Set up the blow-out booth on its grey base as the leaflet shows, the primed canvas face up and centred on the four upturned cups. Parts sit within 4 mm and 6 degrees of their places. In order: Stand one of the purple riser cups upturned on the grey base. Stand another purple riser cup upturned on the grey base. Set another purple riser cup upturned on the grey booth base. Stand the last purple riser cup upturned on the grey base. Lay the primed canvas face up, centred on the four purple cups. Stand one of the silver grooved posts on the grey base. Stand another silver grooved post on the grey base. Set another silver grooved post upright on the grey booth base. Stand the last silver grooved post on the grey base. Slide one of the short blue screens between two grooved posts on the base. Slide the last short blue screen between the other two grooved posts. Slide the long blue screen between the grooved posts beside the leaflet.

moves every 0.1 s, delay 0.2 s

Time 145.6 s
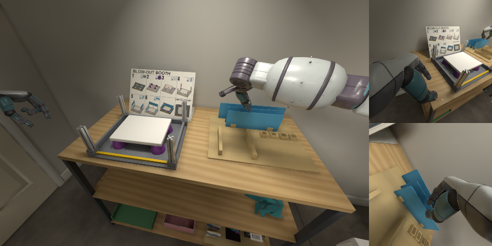C536 R584592411552585498508498600014t521541653i530575654m506575655e638541307 L348586377552583480464500407025t522474654i522410655m509446593e355571268 E491536

R514511506501503500500
R505504503
R501502500
hold
hold
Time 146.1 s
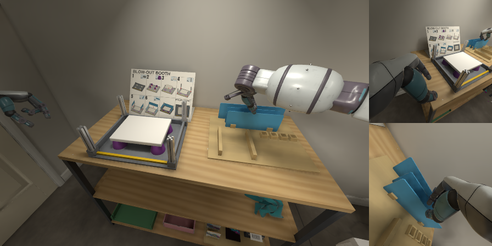C536 R591597414552585496513497599014t521541653i530575654m506575655e639542307 L348586377553583480464500407025t522474654i522410655m509446593e355571268 E491536

R503508499
R506515499
R509519499
R509517499500501500500t500501500i500499500m500498500
R508515500t500504500i500496500m500496500
R506511501t500503499i500498499m500499499
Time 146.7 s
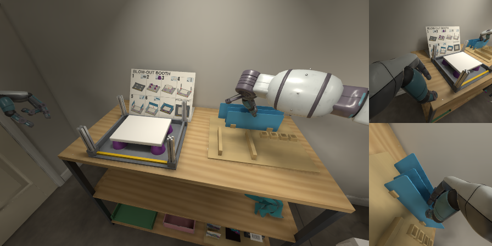C536 R593603414552585496513497599014t521541653i530575654m506575655e640545305 L347586377553583480464500407025t522474654i522410655m509446593e355571268 E491536

R504505501t500507498i500496499m500498499
Rt501509498i500495499m500497499
R500500500t500500501i500499501m500499501
Ri500502501m500501501
Rt500500499i500500499m500501500
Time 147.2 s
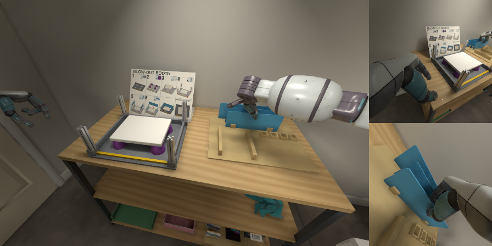C536 R596607414552585495514497599003t522547652i530570654m506571654e640547305 L347586377553583480464500407025t522474654i522410655m509446593e355571268 E491536

Rt501508498i500495498m500496499
hold
Rt499495501i500504501m500498500
Rt499498501i500502501m500501500
Rt500502499i500499499m500500499
Rt501508498i500495499m500498499
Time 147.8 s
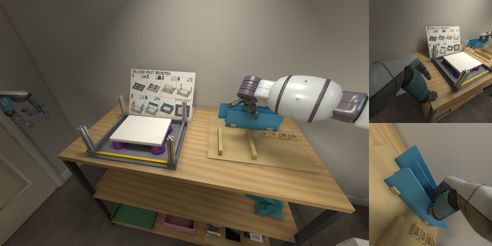C536 R596607414552585495514497599004t521546653i530572654m506569654e640547305 L347586377553583480464500407025t522474654i522410655m509446593e355571268 E491536

Ri500495499
Rm500497499
hold
Rt500506498
hold
R500498500
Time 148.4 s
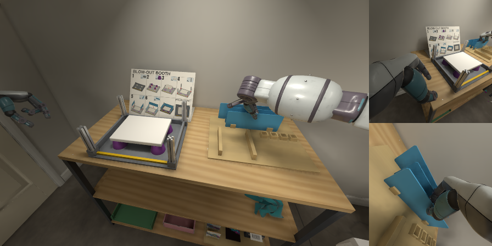C536 R596607414552585495514497599000t522549652i530569654m506569654e640547305 L347586377553583480464500407025t522474654i522410655m509446593e355571268 E491536

R500490500
R499480500e500490501
R495470497e499486502
R489463493e499486501
R483455490e497485503
R478453487e495482504
